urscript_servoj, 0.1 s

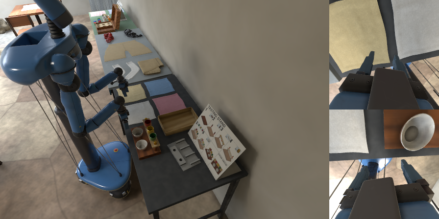R joints -29 -15 129 0 -115 8, 296 -98 920, 0 -1 -100, 36 -93 0, 94. L joints 21 -23 135 5 -106 -30, 297 277 922, 13 -4 -99, -20 -98 1, 55. Torso joints 742. Base. Camera 516 -1163 2015, 6 73 -68, 99 -11 -3
servoj([-0.5013, -0.2605, 2.2559, -0.0037, -2.0012, 0.1348]) # right
rq_move(0) # right
servoj([0.3587, -0.4008, 2.3590, 0.0859, -1.8465, -0.5267]) # left
rq_move(105) # left
set_torso([0.742])
set_base([0.000, 0.000, 0.0000])

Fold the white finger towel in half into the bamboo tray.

servoj([-0.5197, -0.2177, 2.2134, -0.0042, -2.0002, 0.0194]) # right
rq_move(24) # right
servoj([0.3144, -0.3760, 2.3339, 0.0842, -1.8602, -0.5943]) # left
set_base([0.000, 0.000, 0.0001])
